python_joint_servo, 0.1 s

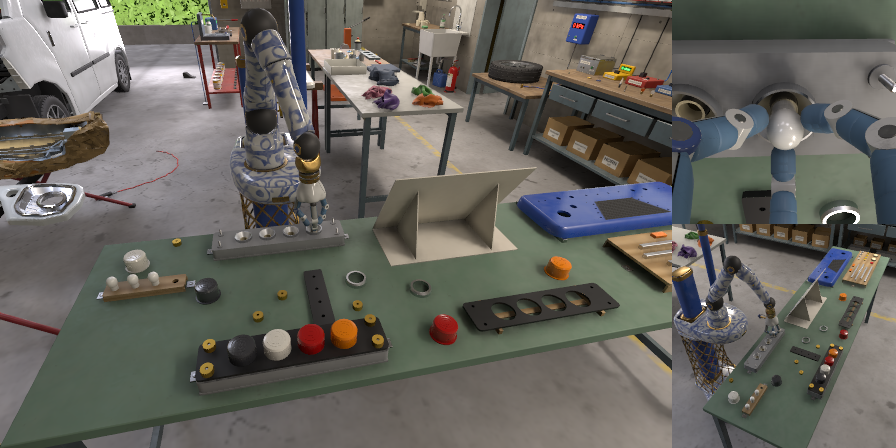R joints -2 25 19 129 -15 25 -27, 403 126 68, 4 4 -100, 49 87 6, 25, tips 0 -20 146, 19 11 145, -18 10 146. Torso joints 585. Base. Camera 1321 2 700, -81 17 -57, 20 98 1
arm.servo_j([-0.041, 0.435, 0.330, 2.244, -0.266, 0.441, -0.476])
arm.gripper.move(0.025)
arm.move_thumb(0.000, -0.020, 0.146)
arm.move_index(0.019, 0.011, 0.145)
arm.move_middle(-0.018, 0.010, 0.146)
torso.move(0.585)
base.move(0.000, 0.000, 0.000)

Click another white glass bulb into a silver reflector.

arm.servo_j([-0.040, 0.433, 0.332, 2.243, -0.265, 0.444, -0.477])
arm.gripper.move(0.029)
arm.move_thumb(0.000, -0.022, 0.146)
arm.move_index(0.020, 0.012, 0.146)
arm.move_middle(-0.020, 0.011, 0.146)
